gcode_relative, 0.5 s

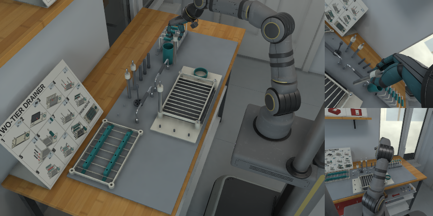R 543 -188 278, 0 0 -100, 100 0 0, 17, tips 13 23 104, 20 52 105, 5 53 106. Base. Camera 156 947 1141, 25 -63 -74, -93 -37 0

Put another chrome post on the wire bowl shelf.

G91 G1 X-10.5 Y-16.7 Z-34.3 A0.0 B0.0 C0.0 S2.1
